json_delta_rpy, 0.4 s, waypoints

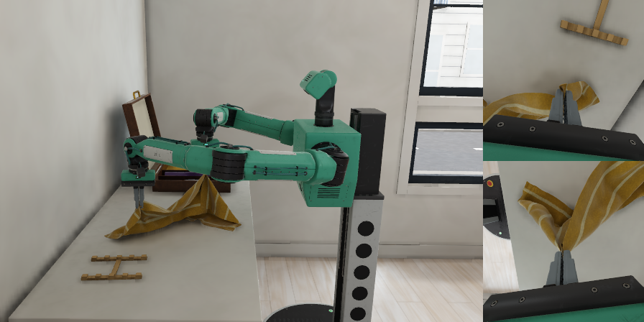R 522 -20 209, 0 1 -100, 98 20 0, 2. L 735 240 150, 1 0 -100, 99 14 1, 3. Base. Camera 405 1667 686, -2 -97 -25, -100 1 2

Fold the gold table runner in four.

{"right": {"position": {"x": 19.9, "y": -38.8, "z": 13.0}, "rotation": {"roll": -0.1, "pitch": -0.4, "yaw": 17.2}, "grip": 0.03}, "left": {"position": {"x": -24.6, "y": -3.5, "z": 32.1}, "rotation": {"roll": 0.0, "pitch": 0.1, "yaw": 8.7}, "grip": 0.00}, "base": {"forward": 0.0, "left": -0.2, "turn_left": 0.0}}
